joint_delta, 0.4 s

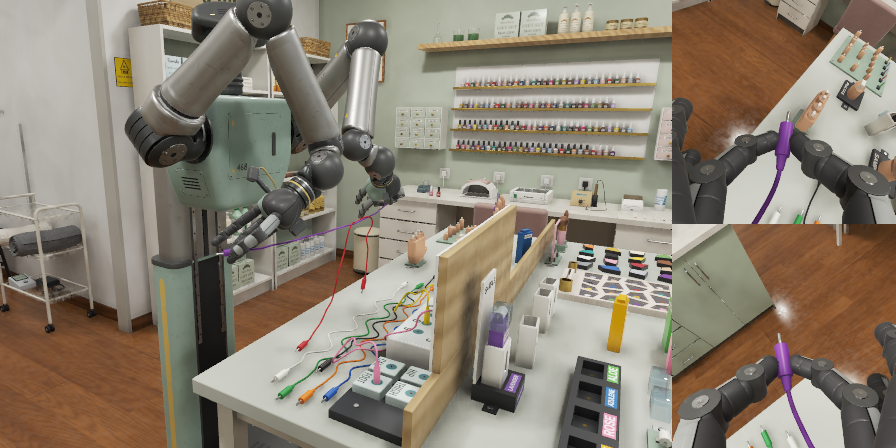R joints 135 -3 -146 125 -78 43 31, 348 -304 1090, -30 -78 -56, -84 49 -24, 5, tips 0 -12 144, 23 77 145, 0 11 146, -23 78 145. L joints 135 -4 -146 124 -78 43 30, 351 300 1086, -28 78 -56, 85 48 24, 5, tips 0 12 144, 23 -78 145, 0 -10 146, -23 -78 145. Torso joints 764. Base. Camera 915 -890 1323, -51 83 -23, 85 53 1

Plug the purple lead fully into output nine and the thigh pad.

R520512497477512483447495t500524487i500501500m500464476r500500500 L492529499466468471443495t500477488i500500500m500535478r500500500 T502 B500500500
